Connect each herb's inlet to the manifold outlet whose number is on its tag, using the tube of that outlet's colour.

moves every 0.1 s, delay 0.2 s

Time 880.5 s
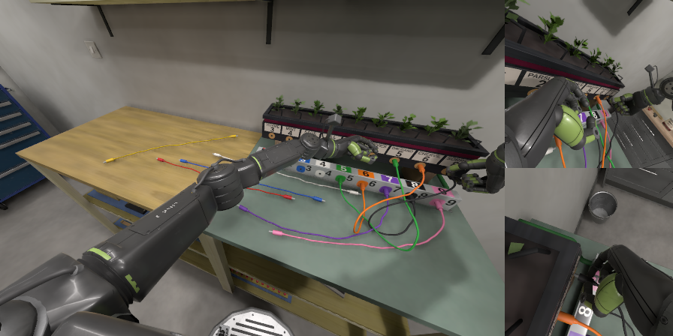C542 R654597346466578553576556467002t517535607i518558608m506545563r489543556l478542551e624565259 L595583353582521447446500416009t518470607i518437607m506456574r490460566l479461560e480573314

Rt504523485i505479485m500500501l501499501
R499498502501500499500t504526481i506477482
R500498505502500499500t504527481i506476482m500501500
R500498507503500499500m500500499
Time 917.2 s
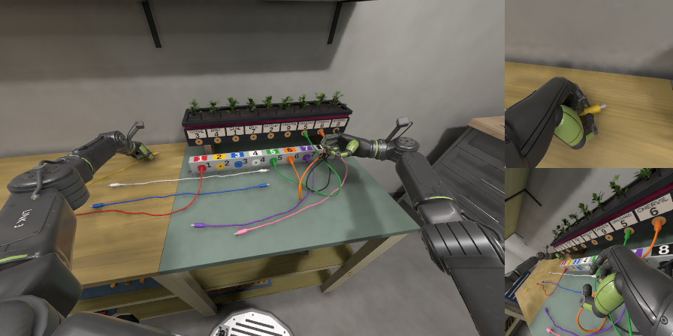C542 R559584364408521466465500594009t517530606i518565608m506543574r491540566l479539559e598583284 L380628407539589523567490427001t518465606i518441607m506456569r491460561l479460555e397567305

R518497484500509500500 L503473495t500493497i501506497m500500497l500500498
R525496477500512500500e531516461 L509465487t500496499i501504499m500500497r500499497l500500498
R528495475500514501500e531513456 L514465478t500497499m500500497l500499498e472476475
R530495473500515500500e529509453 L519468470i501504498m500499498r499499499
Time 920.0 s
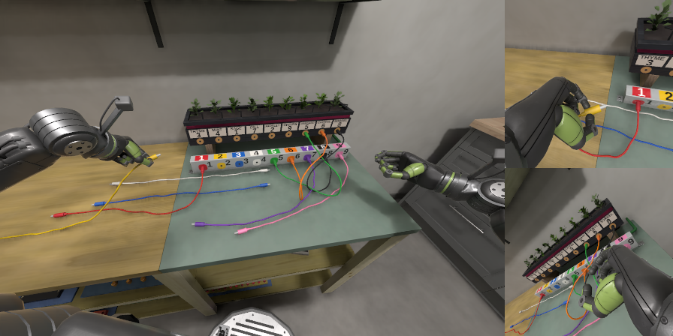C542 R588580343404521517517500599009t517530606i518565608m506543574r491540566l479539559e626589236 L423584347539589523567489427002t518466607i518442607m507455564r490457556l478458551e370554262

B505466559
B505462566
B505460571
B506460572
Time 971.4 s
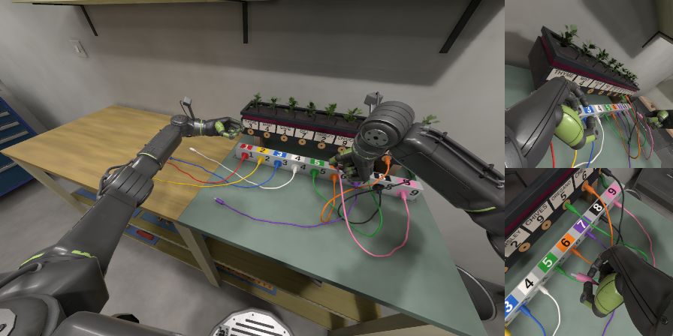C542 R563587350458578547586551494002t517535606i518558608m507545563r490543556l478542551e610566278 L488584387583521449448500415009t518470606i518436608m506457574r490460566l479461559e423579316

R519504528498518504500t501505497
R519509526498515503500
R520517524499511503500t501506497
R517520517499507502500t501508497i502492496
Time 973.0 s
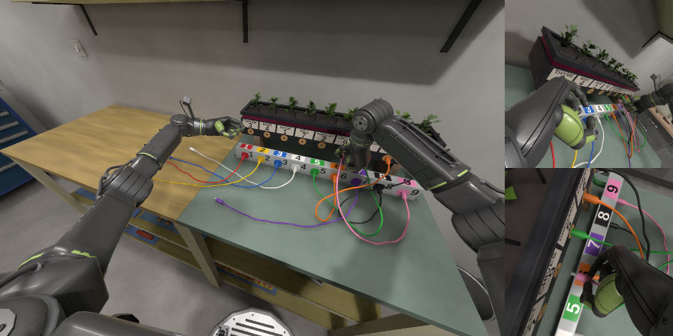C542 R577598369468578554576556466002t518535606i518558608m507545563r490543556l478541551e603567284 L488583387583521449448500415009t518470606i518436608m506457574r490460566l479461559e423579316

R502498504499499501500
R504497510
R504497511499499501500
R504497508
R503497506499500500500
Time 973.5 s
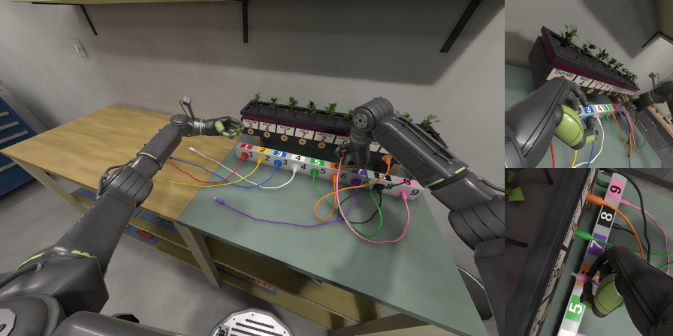C542 R578597372466578553575556466002t518535606i518558608m507545563r490543556l478541551e601566287 L488583387583521449448500415009t518470606i518436608m506457574r490460566l479461559e423579316

R503498504
R502499503
R502499503
hold
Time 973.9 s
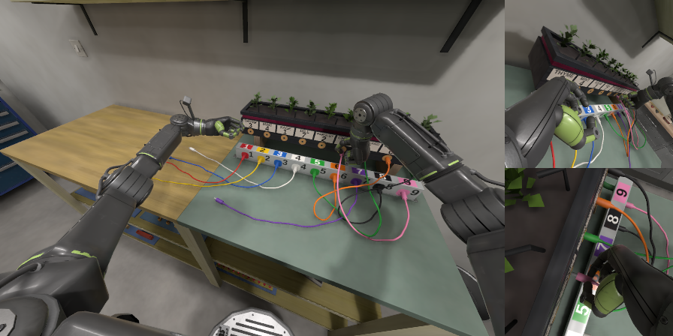C542 R579597374466579551575556465002t518535606i518558608m507545563r490543556l478541551e599565288 L488583387583521449448500415009t518470606i518436608m506457574r490460566l479461559e423579316

Rt501506497i501494497
Rt501507496i501493496
Rt502509496i502492495
Rt502511495i502490494
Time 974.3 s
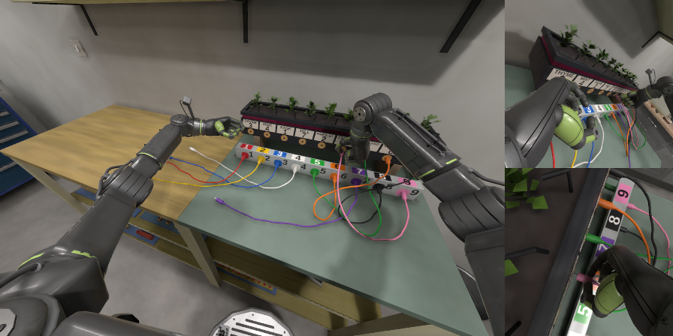C542 R580597375466579551576556465002t517535606i518558608m507545563r490543556l478541551e599565289 L488583387583521449448500415009t518470606i518436608m506457574r490460566l479461559e423579317

Rt503518490i504483489m500500501r500500501l500500501
Rt504525483i505477482
R501499502501500500500
R502498504502500500500t504526482i506476482r500500499l501500500
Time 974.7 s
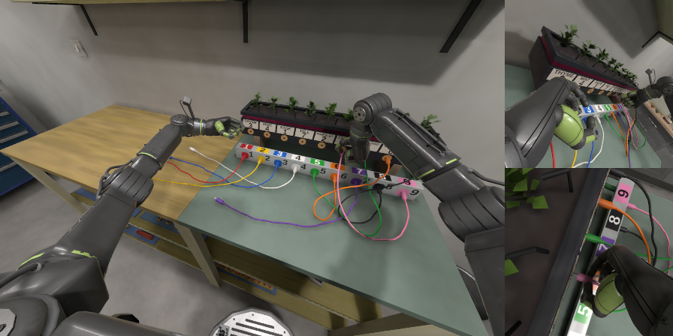C542 R580597375466579552576556465002t517535606i518558608m507545563r490543556l478542551e599565289 L488583387583521449448500415009t518470606i518436608m506457574r490460566l479461559e423579317

R503498506503500499500m500500499
R503498507504500499500i506476481l500500499
R503498508503500499500
R504497509504500499500
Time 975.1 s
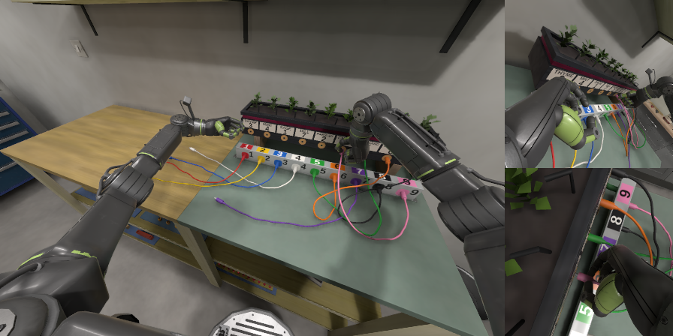C542 R580597377466578553576556467000t517537606i518559609m507545563r490543556l478542551e598565289 L488583387583521449448500415009t518470606i518436608m506457574r490460566l479461559e423579317

R504496510504500499500
R504496511504500499500
R504496511
R502496508
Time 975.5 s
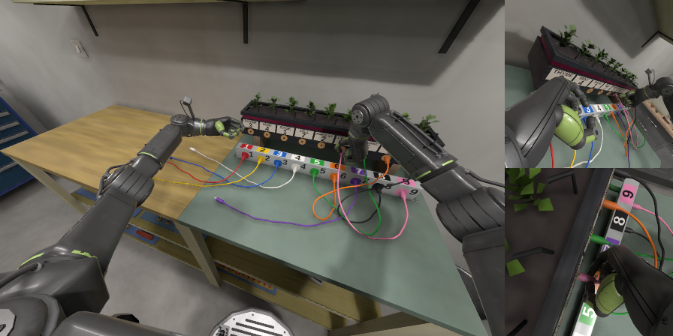C542 R580597379467576556577556469000t514538605i518560609m507545563r490543556l478542551e598565290 L488583387583521449448501415009t518470606i518436608m506457574r490460566l479461559e424578318

hold
hold
R500497502t506520487i505477484
R499498498t503509495i502489494e505498497
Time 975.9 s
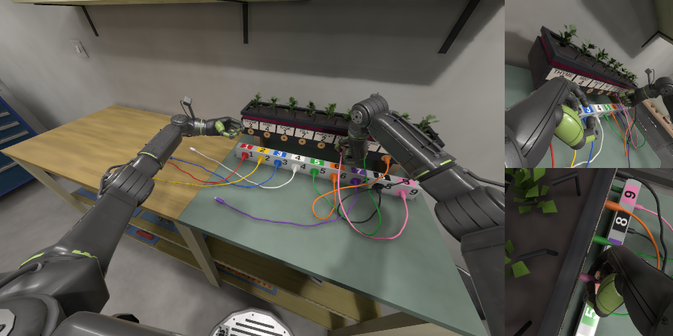C542 R581597380468576557577556469000t514538605i518560609m507545563r490543556l478542551e598565290 L488583387583521449448500415009t518470606i518436608m506457574r490460566l479461559e424578318

R499498497t500499500i500501500
Rt499497500i499503500
Rt499495500i499505500
Rt501494502m500499504r500500503l501499503
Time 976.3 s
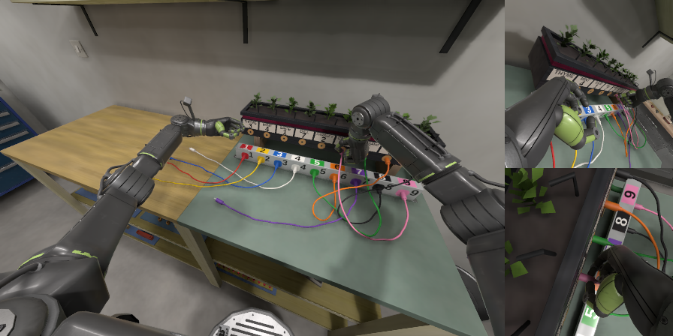C542 R580597378468575558577556470003t514536605i518562609m507545563r490543556l478542551e599565288 L488584387583521449448500415009t518470606i518436608m506457574r490460566l479461559e423579316

Rt503495501i500503499m500498507r500499503
R500498497i500500499m500499508r500498507l501498506
R503491492t502499500m500500506r500499504
R506483485i500499500m500500505r500500504l500500503
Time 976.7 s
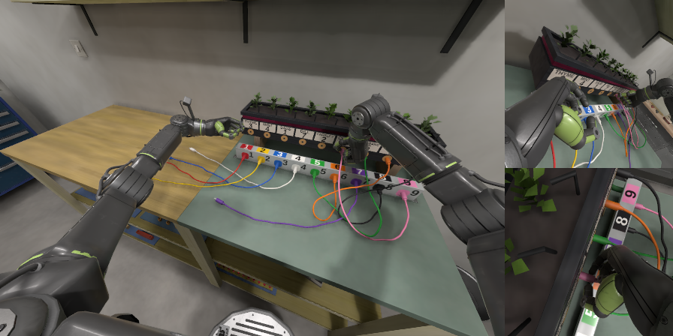C542 R580597378468575558577556470009t516530606i517565608m507543569r490541560l478540554e600565287 L488583387583521449448500415009t518470606i518436608m506457574r490460566l479461559e423579316

R505480476r500500502l500500502
R501483471t501500500r500500502
R500491480r500500502l500500502
R500496492r500500502l501500501
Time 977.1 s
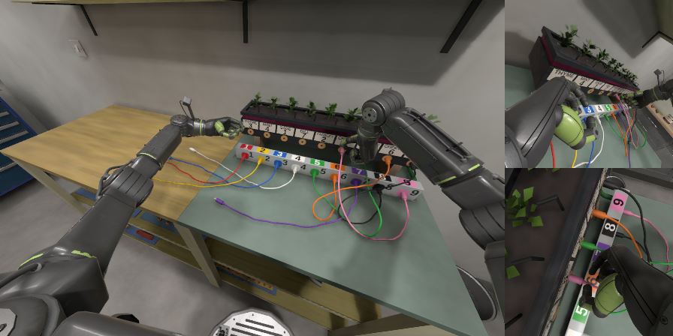C542 R582590369468575558577556470009t517530606i518564608m507543574r490541564l478539558e606564283 L488583387583521449448500415009t518470606i518436608m506457574r490460566l479461559e423579316

Rl501500501
Rr500499501
hold
hold
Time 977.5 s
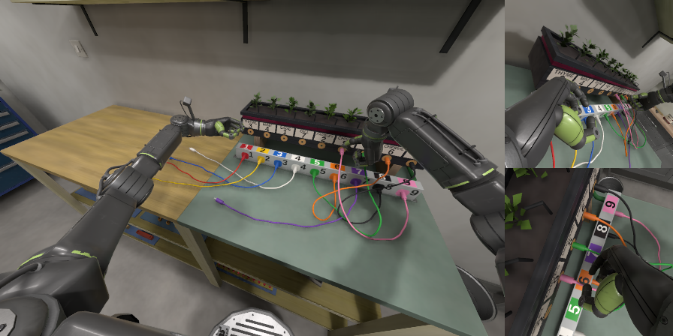C542 R582589367468575558577556470009t518530606i518564608m507543574r490541566l479539559e607564282 L488584387583521449448500415009t518470606i518436608m506457574r490460566l479461559e423579316

R495492490 L490498495
R488486481 L478499493
R473488478501497499500 L466499490
R459493480501493498500e495498505 L458498488
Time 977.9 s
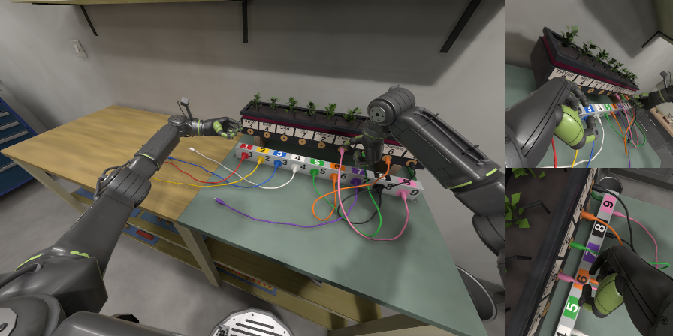C542 R579587364468575558577556470009t518530606i518564608m507543574r490540566l479539559e608564281 L483584385584521449448500415009t518470606i518436608m506457574r490460566l479461559e419579315

R451499485501489496500 L453499488
R450502488501485494500 L453499488e478495490
R451503490502482493500 L457500488e480494492
R452502490502482493500 L462499489
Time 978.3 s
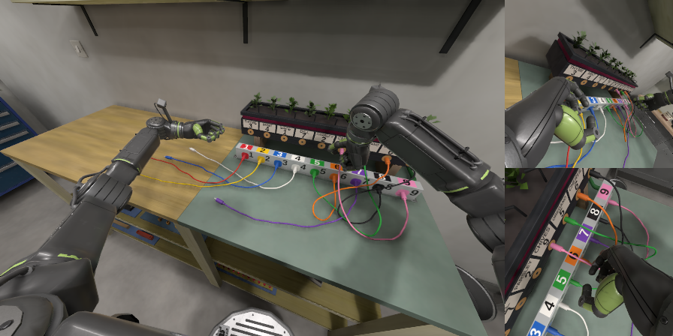C542 R560586357464576554584552484009t518530606i518564608m507543574r490540566l479539559e605564284 L464584381584521449448500415009t518470606i518436608m506457574r490460566l479461559e409579310

R452502490502482494500 L470499490
R452501490502482494500 L479497492
R452501489502482494500e477495515 L490498495
R452500490502483493500
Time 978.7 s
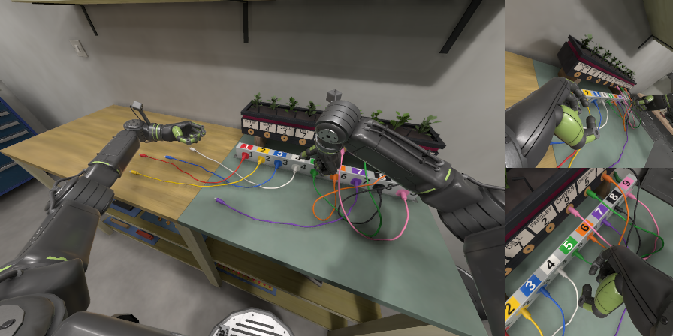C542 R538587352458578546590542510009t518530606i518564608m507543574r490540566l479539559e596565291 L450584377584521449448500415009t518470606i518436608m506457574r490460566l479461559e403578306

R452500490502483493500
R452500490502482494500e471492514
R452501490503482494500e473484512
R453503490503482494500e471485511
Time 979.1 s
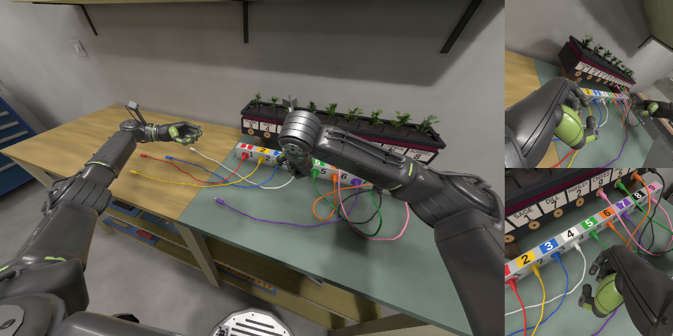C542 R516587348456582537588532535009t518530606i518564608m507543574r490540566l479539559e584561297 L450583377584521449448500415009t518470606i518436608m506457574r490460566l479461559e403578306

R454507490502483494500e468493510
R453512490502483494500e466498509
R454515491502482494500
R457519491502482493500
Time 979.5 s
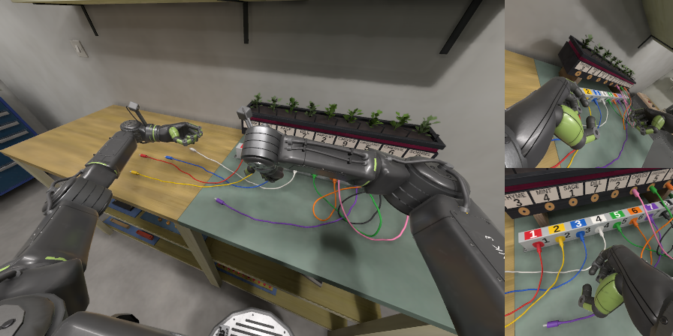C542 R495591343455585528578522558009t518530606i518564608m507543574r490540566l479539559e571557301 L450583377583521449448500415009t518470606i518436608m506457574r490460566l479461559e403578306

R460524491503482494500e471501503
R463529492503483494500e472502502 Le502497502
R471533494502489496500e475512500
R478538494500494498500e481527498
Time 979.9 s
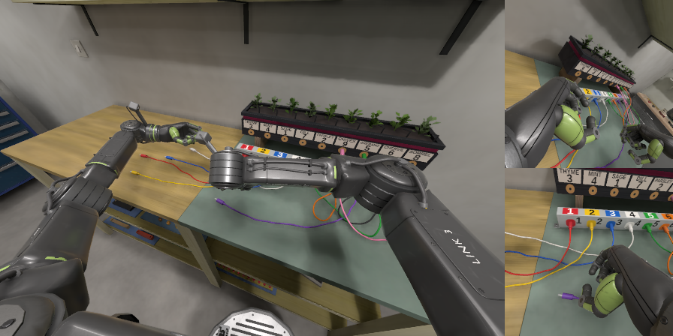C542 R477603340458589520562512578009t518530606i518564608m507543574r490540566l479539559e558559303 L450584377584521449448501415009t518470606i518436608m506457574r490460566l479461559e403578306

R488531496e487529497
R498526497e495529496
R501512498e498517497
Re500507498
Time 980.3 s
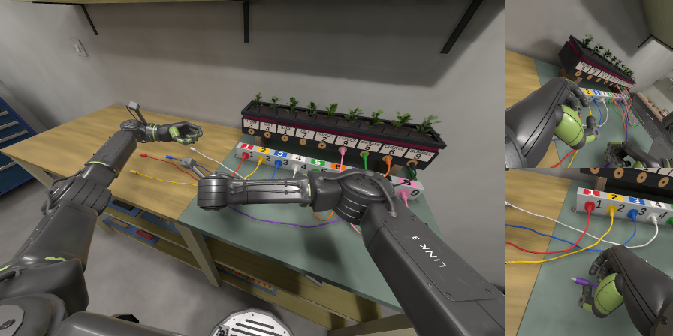C542 R471616338459590517558511581009t518530606i518564608m507543574r490540566l479539559e552569301 L450583377583521449448500415009t518470606i518436608m506457574r490460566l479461559e403578306

R501499499501500500500
hold
hold
R501505503500498500500
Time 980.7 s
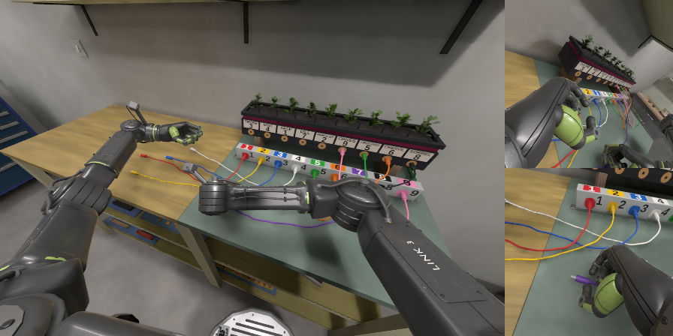C542 R471618338459589518558510581009t518530606i518564608m507543574r490540566l479539559e552572301 L450584377584521449448500415009t518470606i518436608m506457574r490460566l479461559e403578306

R501511506500496500500e502510498
R502515505500496500500e504520495
R501514501
R501512500
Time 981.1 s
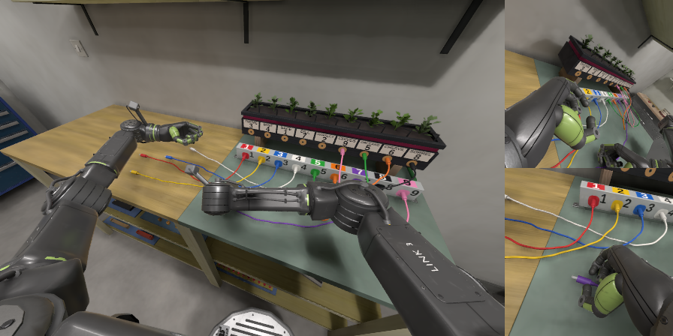C542 R471622340458590516554510584009t518530606i518564608m507543574r490540566l479539559e553576300 L450584377583521449448500415009t518470606i518436608m506457574r490460566l479461559e403578306

R501509499
R501505498
hold
L501499499
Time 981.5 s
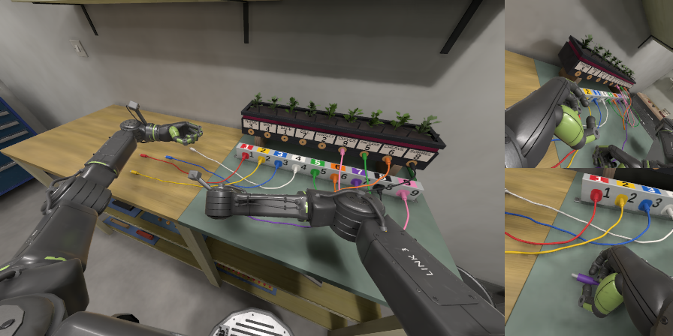C542 R471626341458589516554510584008t518530606i518563607m507543574r490540566l479539559e553579299 L450583377584521449448500415009t518470606i518436608m506457574r490460566l479461559e403578306

hold
Rt500505500i500497502
hold
R500502497i500497501
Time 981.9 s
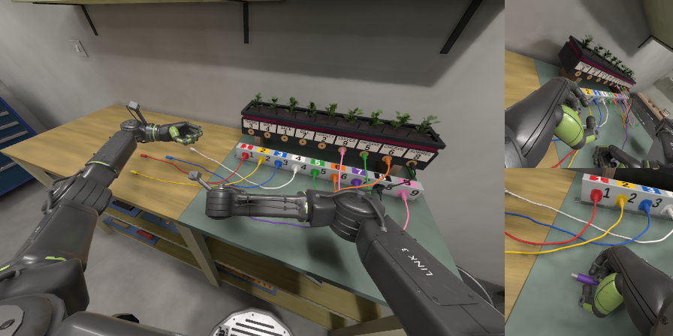C542 R471626341458589516554510584007t518531606i518563607m507543574r490540566l479539559e553579299 L450584377583521449448500415009t518470606i518436608m506457574r490460566l479461559e403578307

R500502497i500496501
Rt500497500i500500501
Rt500501498i500498499m500500499r500500499l500500499
Rt501505497i501495498m500500497r500500497l500500497
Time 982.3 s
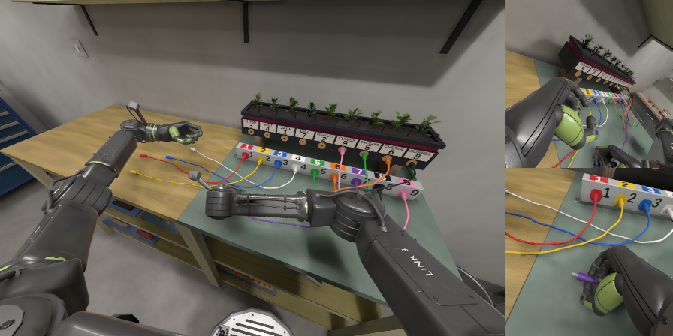C542 R471626341458589516554510584003t518533607i518560607m507543574r490540566l479539559e553579299 L450584377583521449448500415009t518470606i518436608m506457574r490460566l479461559e403578307

Rt501508496i501493497
Rm500500497r500500497
Rt500508497i501493497m500500497r500500497l501501498
Rm500500497l501501498
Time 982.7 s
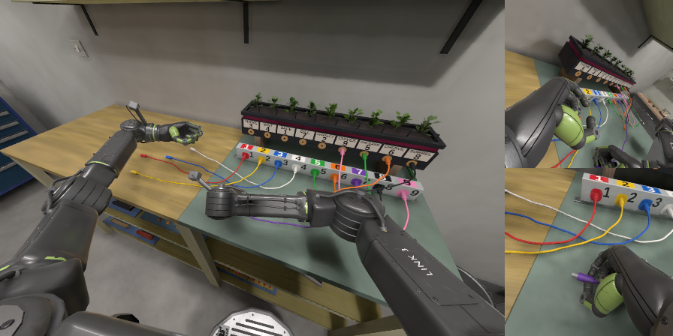C542 R471626341458589516554510584001t518535605i519558606m507543571r490540563l479539557e553579299 L450583377583521449448500415009t518470606i518436608m506457574r490460566l479461559e403578307

R500500498m500500497r500500497l501501498
R500499498i501492497m500500497r500500497l500500498
R500498498m500500497l500500498
Rm500500497r500501497l500500498
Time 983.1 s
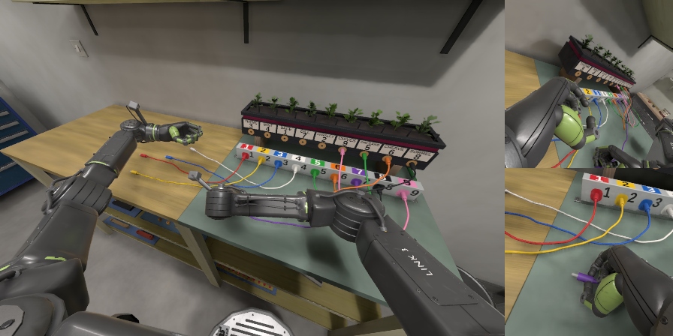C542 R471626341458590516554510584001t517535605i518559606m507543567r490540560l479540554e553579299 L450584377583521449448500415009t518470606i518436608m506457574r490460566l479461559e403578307

R501499498t501505498i501494498l500501498
Rt501503499i501497499m500501498
R501497499i501496499r499501499
R501487499t500504498m500501499
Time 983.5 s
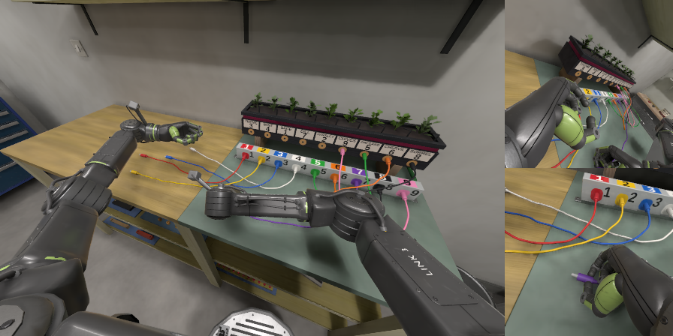C542 R471626340458589516554510584001t518535606i518558607m507544564r490541557l479541552e553579299 L450583377583521449448500415009t518470606i518436608m506457574r490460566l479461559e403578306

R501474499500500501500t500505498i500495498r499502499
R501463499499505502500e496482505
R501457500498511504500i501494497e493474506
R503456502498515505500e494467506
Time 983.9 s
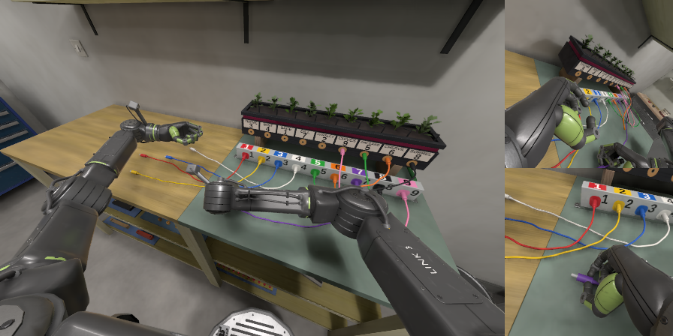C542 R471616340457589516556512582002t518535606i518558608m507545563r490542556l478541551e553574300 L450583377583521449448500415009t518470606i518436608m506457574r490460566l479461559e403578306

R508458505498516506500e498462505
R515462509497517506500e502460504
R523468514497518506500e507464502 L503499499e502503501
R528475518497518506500e512473500 L511499501e506501504
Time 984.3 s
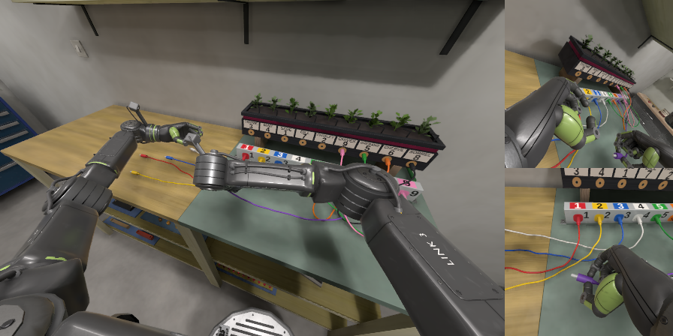C542 R474599343455586524572520566002t517535606i519558608m507545563r490543556l478541551e553558303 L450584377584521449448500415009t518470606i518436608m506457574r490460566l479461559e403578306

R531479521497517506500e513476499 L521496504
R534485522497517506500e516483498 L532498508
R536489521497517506500e516491498 L540499511
R537491520497518506500 L544498512
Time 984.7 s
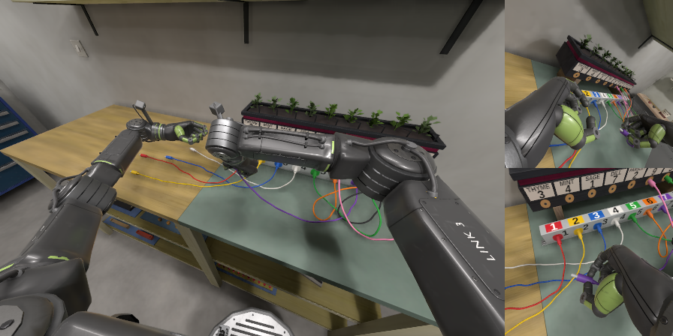C542 R487590353454583531585530544002t517535606i519558608m507545563r490543556l478541551e560548302 L458583380583521449448500415009t518470606i518436608m506457574r490460566l479461559e407578309

R537493519497518506500 L545498512
R537495517498517506500 L545499512
R538496516498517506500 L545498512
R539498515497517506500 L542498511
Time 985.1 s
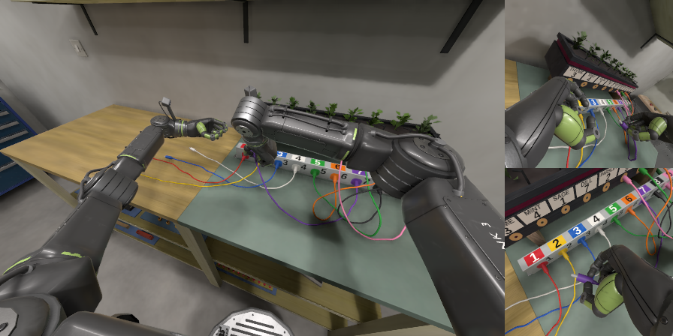C542 R503587362456580540590540519002t517535606i519558608m507545563r490543556l478541551e567548301 L477583386583521449447500415009t518470606i518436608m506457574r490460566l479461559e419578315

R539498515497518506500e513501497 L538498509
R539500515498518506500e511501498 L530499507
R539501515498517505500e511502497 L521499504
R538503515497517506500 L511498500
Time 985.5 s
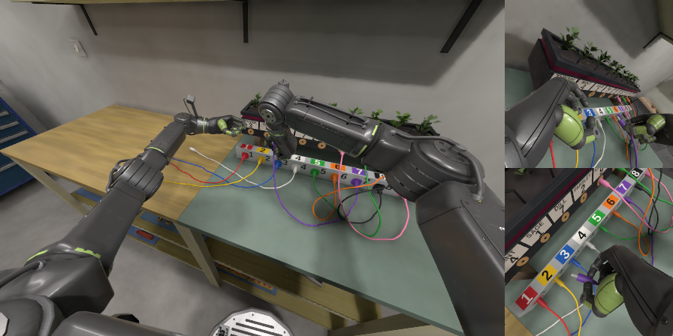C542 R519587370460578548587549492002t517535606i519558608m507545563r490543556l478541551e573549300 L493583391583521449448500415009t518470606i518436608m506457574r490460566l479461559e433574320

R537505515497517506500 L503498498
R534512514498514505500
R530518513499510503500
R522521510500505501500
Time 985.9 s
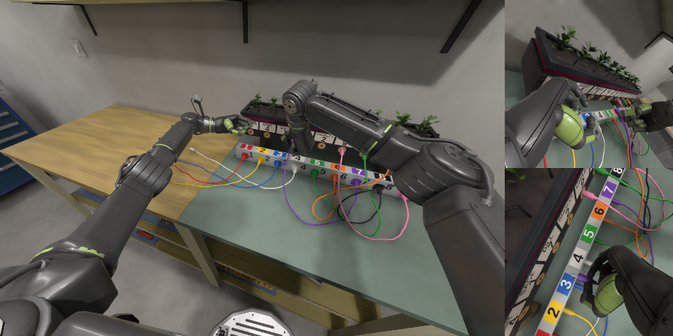C542 R536590377466578553578555470002t517535606i519558608m507545563r490543556l478541551e576551299 L495583392583521449448500415009t518470606i518436608m506457574r490460566l479461559e436573321

R513518506
R506510502
hold
R501499498
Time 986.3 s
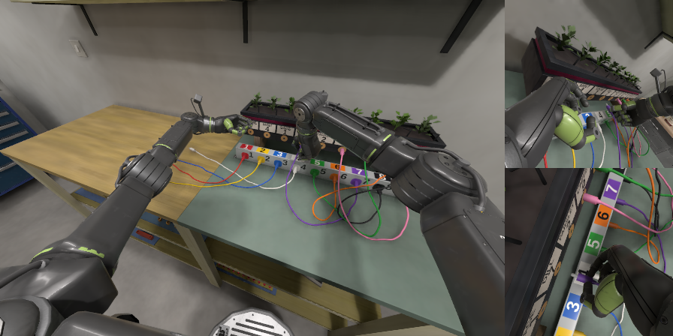C542 R542598381467577554576556466002t517535606i519558608m507545563r490543556l478541551e577555299 L495583392583521449448500415009t518470606i518436608m506457574r490460566l479461559e435573321

hold
hold
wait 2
L501498496
R501499498
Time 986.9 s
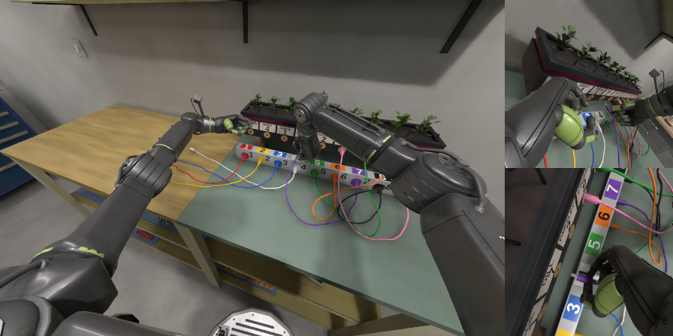C542 R542598381467577554576556466002t517535606i519558608m507545563r490543556l478541551e577555299 L495583392583521449448500415009t518470606i518436608m506457574r490460566l479461559e435573321

hold
hold
hold
R503497506497502502500
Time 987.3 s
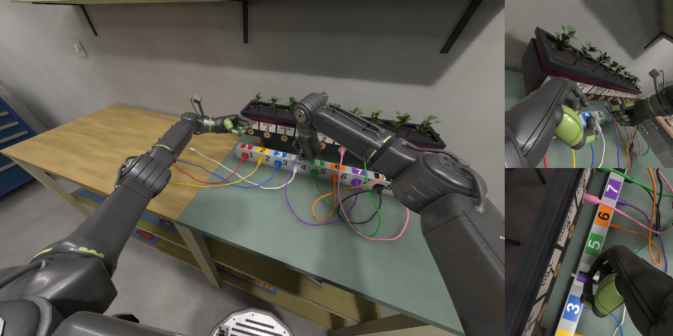C542 R542598381467577554576556466002t517535606i519558608m507545563r490543556l478541551e578556299 L495583392584521449448500415009t518470606i518436608m506457574r490460566l479461559e435573320

R505496512495503503500t501504499i501494496
R504496512495502502500
R503497509496501501500
R503497505
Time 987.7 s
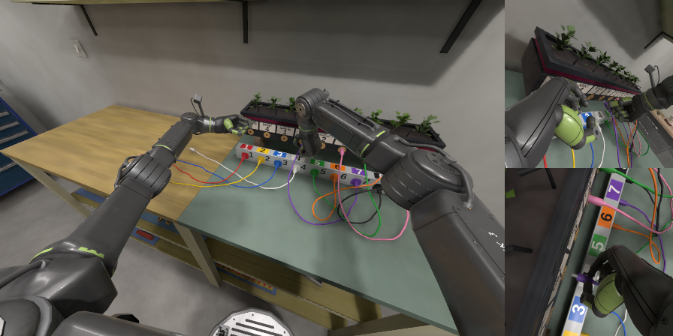C542 R543598385467580550573555461002t518534607i518558607m507545563r490543556l478541551e570554301 L495583392583521449448500415009t518470606i518436608m506457574r490460566l479461559e435573320

R503498503
R503498503
R503498502
Rt501506498i501494496
